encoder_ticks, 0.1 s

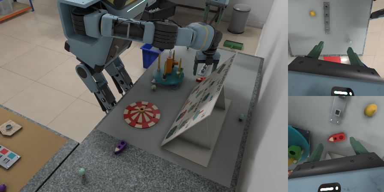R joints 112 -6 -109 63 -82 73 -52, 518 73 858, -1 -1 -100, 86 50 -1, 86. L joints 127 70 -95 105 -70 90 -65, 449 350 1032, -5 -24 -97, -98 20 0, 77. Torso joints 435. Base. Camera 685 -930 1549, -35 66 -66, 88 47 0
3328,1977,806,2766,1117,2880,1457,86,3491,2842,962,3246,1247,3070,1303,77,435,0,0,2048

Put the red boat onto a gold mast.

3302,1968,794,2747,1103,2863,1453,86,3491,2842,963,3246,1247,3071,1303,77,435,0,0,2048
